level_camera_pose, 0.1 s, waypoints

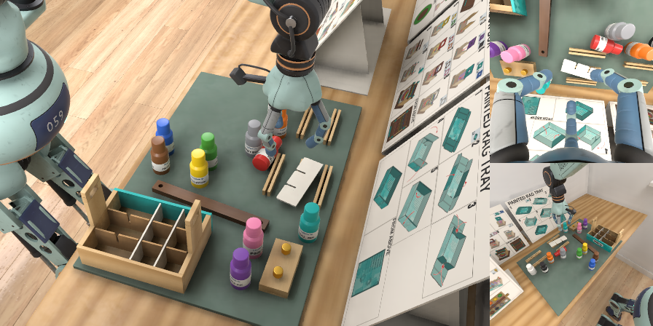R 86 656 705, -1 100 -1, 67 1 74, 67, tips 0 -42 147, 36 21 147, -36 20 146. Base. Camera 821, 1 72 70, 100 -2 0
R521664426499600499567501574067t500500500i500500500m500500500 B500500500

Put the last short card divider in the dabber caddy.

R525670428500600499574500567067i501500500
